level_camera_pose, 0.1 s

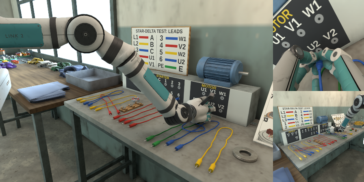R 313 355 830, 70 20 68, -15 98 -13, 7, tips 0 -9 141, 10 -3 145, 8 11 144, -10 6 142, -8 -4 146. Camera 403, 0 31 95, 100 1 0
R578589458570520568485598487007t500500500i500500500m500500500r500500500l500500500

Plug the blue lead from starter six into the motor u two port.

R579589458570520568485598487007t500513491i469510474m483476478r519481480l532512471
